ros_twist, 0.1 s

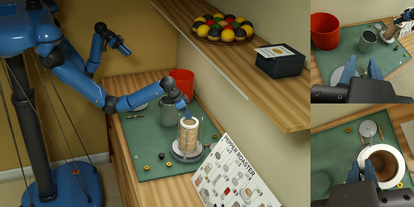R 700 -446 223, 50 -8 -87, -16 -99 0, 13. L 502 53 374, 61 -58 -55, -62 -78 13, 28. Base. Camera 157 -1654 1156, 24 80 -55, 96 -28 1

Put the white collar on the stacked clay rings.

right_twist: {linear: {x: -0.002, y: 0.003, z: -0.022}, angular: {x: 0.00, y: 0.00, z: 0.00}}
right_gripper: {position: 0.008}
left_twist: {linear: {x: 0.000, y: 0.000, z: 0.000}, angular: {x: 0.00, y: 0.00, z: 0.00}}
left_gripper: {position: 0.028}
cmd_vel: {linear: {x: 0.000, y: 0.000}, angular: {z: 0.00}}
